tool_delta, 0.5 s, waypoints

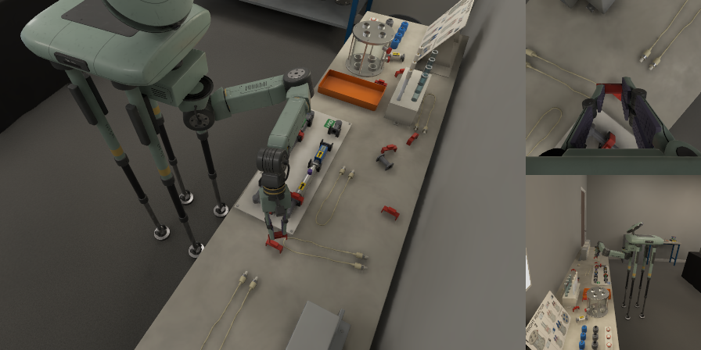R 39 932 470, 7 92 -38, -98 0 -18, 27. Base. Camera 1080, 0 81 59, 100 1 0

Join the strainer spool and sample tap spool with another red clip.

R321446427484499537473 B500500500
